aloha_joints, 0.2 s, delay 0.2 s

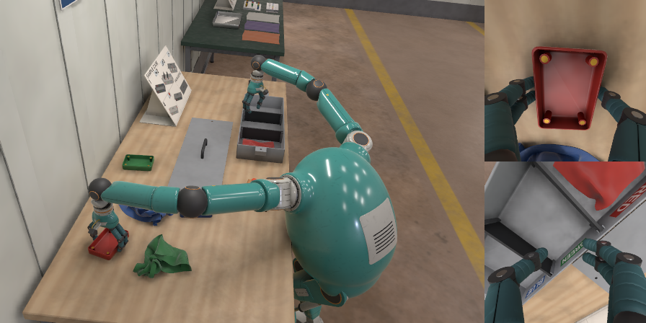R joints 137 48 -96 45 112 -97 -65, 670 -200 145, 0 0 -100, -1 100 0, 51, tips 0 -34 145, 12 33 147, -12 33 146. L joints 92 111 -82 60 -65 81 1, 395 715 20, 0 0 -100, 86 50 0, 84, tips 0 53 146, 12 -48 147, -12 -48 147. Torso joints 336. Base. Camera -571 1069 1087, 58 -57 -58, -66 -75 8
[1.602, 1.941, -1.439, 1.053, -1.130, 1.408, 0.010, 0.67, 0.000, 0.053, 0.146, 0.012, -0.048, 0.147, -0.012, -0.048, 0.147, 2.396, 0.836, -1.668, 0.785, 1.962, -1.695, -1.133, 0.40, 0.000, -0.034, 0.145, 0.012, 0.033, 0.147, -0.012, 0.033, 0.146, 0.336, 0.000, 0.000, 0.000]

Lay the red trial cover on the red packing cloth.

[1.602, 1.941, -1.439, 1.053, -1.130, 1.408, 0.009, 0.32, 0.000, 0.026, 0.143, 0.012, -0.025, 0.144, -0.012, -0.025, 0.144, 2.396, 0.836, -1.668, 0.785, 1.962, -1.695, -1.133, 0.40, 0.000, -0.034, 0.145, 0.012, 0.034, 0.146, -0.012, 0.034, 0.146, 0.336, 0.000, 0.000, 0.000]
